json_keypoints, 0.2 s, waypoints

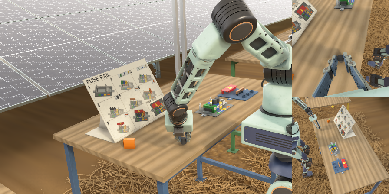R 366 126 892, 33 -56 -76, -86 -52 1, 22. Base. Camera -370 1098 1491, 65 -69 -32, -74 -66 -8
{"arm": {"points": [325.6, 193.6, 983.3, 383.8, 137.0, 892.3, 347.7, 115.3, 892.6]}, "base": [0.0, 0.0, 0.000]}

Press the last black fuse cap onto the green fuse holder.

{"arm": {"points": [332.9, 169.1, 1013.1, 380.3, 105.5, 922.5, 362.7, 95.6, 922.5]}}
